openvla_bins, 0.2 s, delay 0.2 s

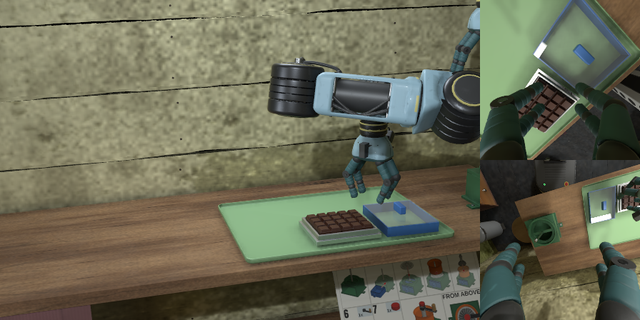R 561 -212 1352, 4 96 28, -100 3 3, 112, tips 19 -66 131, 19 66 131, -19 66 131, -19 -66 131. L 293 72 1324, 3 96 28, 77 16 -62, 45, tips 19 30 131, 19 -32 131, -19 -32 131, -19 32 131. Base. Camera 535, -4 -96 -28

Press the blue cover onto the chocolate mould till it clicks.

128 128 128 128 128 128 255 128 128 128 128 128 128 128 128 128 128 128 128 147 130 134 126 76 112 92 128 129 128 128 126 128 128 126 128 128 130 128 128 128 128
